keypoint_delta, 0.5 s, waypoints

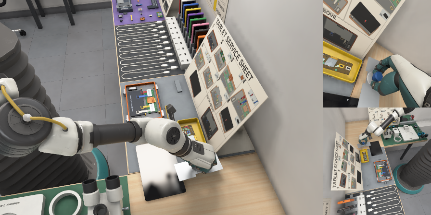R 101 719 369, 0 100 0, 100 0 1, 17, tips 16 32 124, 24 65 125, 6 63 125, -10 43 56, -22 42 51. Base. Camera 1541, -1 77 64, 100 2 0

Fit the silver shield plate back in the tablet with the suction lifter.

R437495566514500496482501512t501508498i499495499m500496499r500501500l501500500 B500500501
